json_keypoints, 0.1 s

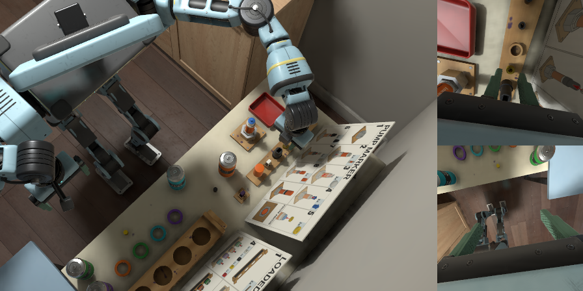R 333 -275 281, 0 0 -100, 0 -100 0, 110. L 630 283 48, 0 0 -100, 100 -4 0, 31. Base. Camera 765 -255 1328, -21 28 -94, 74 67 3
{"right": {"points": [333.0, -275.3, 400.8, 333.0, -210.3, 280.8, 333.0, -340.3, 280.9]}, "left": {"points": [630.4, 283.7, 167.9, 655.7, 282.1, 47.9, 605.2, 284.2, 47.9]}, "base": [0.0, 0.0, 0.000]}

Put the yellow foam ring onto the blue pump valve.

{"right": {"points": [332.7, -275.5, 400.8, 332.8, -210.5, 280.8, 332.8, -340.5, 280.8]}, "left": {"points": [630.6, 284.3, 159.9, 656.3, 282.7, 40.1, 605.8, 284.8, 39.8]}}
